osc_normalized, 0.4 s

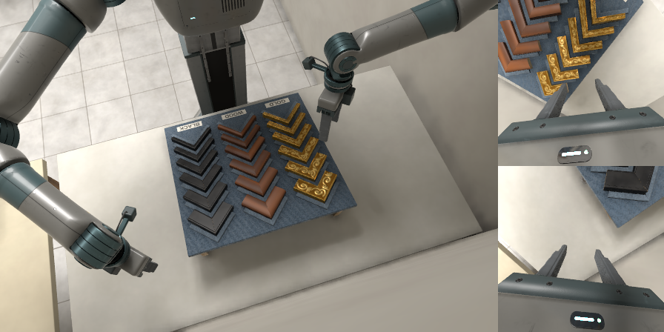R 641 -369 179, 0 0 -100, 71 71 0, 70. L 436 231 223, 21 0 -98, -69 71 -15, 70. Base. Camera 818 -104 1086, -36 9 -93, 28 96 -2

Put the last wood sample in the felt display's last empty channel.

done
